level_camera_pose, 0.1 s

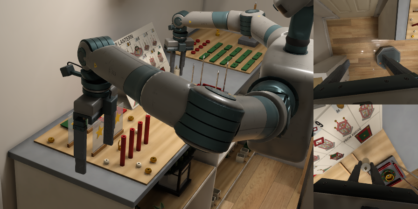R 166 953 2146, 0 100 -2, 95 1 31, 33. L -96 676 1012, 0 100 0, 38 0 93, 128. Base. Camera 1068, 4 47 88, 100 -8 0
R541738786500600498595501531033 L476669503500600500538500593128 B500500500

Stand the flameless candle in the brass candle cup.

R559735789500600498595500531030
